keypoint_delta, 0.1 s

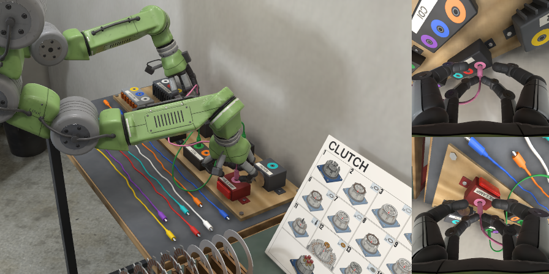R 75 825 1184, 15 92 38, -93 0 36, 36, tips 18 -26 131, 18 26 130, -18 8 144, -18 -9 144. L -40 808 1562, 41 91 -4, 9 1 100, 36, tips 18 26 131, 18 -26 130, -18 -9 144, -18 9 144. Base. Camera 904, 0 52 85, 100 -1 0

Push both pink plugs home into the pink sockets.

R500509498t500501499i500500501m500485493r500517492 L498509499502499504501499495t500500500i500500500m500517492r500483492 B500500500
